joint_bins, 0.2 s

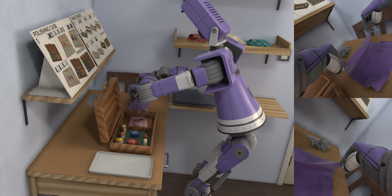R joints 43 41 -27 96 15 -39 34, 617 -269 97, 44 2 -90, 90 5 44, 0, tips 15 42 122, 17 54 125, 7 45 63, -10 43 56. L joints 88 20 -95 97 9 -63 83, 555 -59 93, 31 -9 -95, -91 27 -32, 0, tips 15 -41 123, 17 -54 124, 6 -45 62, -10 -43 56. Torso joints 463. Base. Camera -147 1474 826, 34 -85 -39, -92 -39 5

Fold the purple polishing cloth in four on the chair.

114 132 134 136 123 133 134 0 128 128 128 128 128 128 128 128 128 128 128 128 123 123 128 131 127 112 132 0 128 128 128 128 128 128 128 128 128 128 128 128 128 128 128 128
